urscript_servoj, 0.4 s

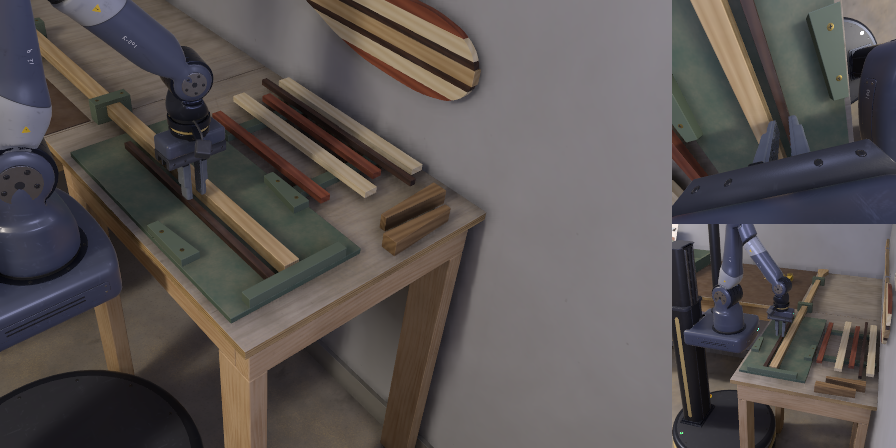R joints 11 16 122 0 43 80, 330 -51 908, -1 0 -100, -100 0 1, 17. Torso joints 487. Base. Camera -167 -933 1670, 53 55 -64, 76 -65 7
servoj([0.1857, 0.2823, 2.1218, -0.0023, 0.7431, 1.3878])
rq_move(216)
set_torso([0.487])
set_base([0.000, 0.000, 0.0000])

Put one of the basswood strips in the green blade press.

servoj([0.1045, 0.4035, 1.8737, 0.0077, 0.8656, 1.4623])
rq_move(158)
set_base([0.000, 0.000, 0.0001])
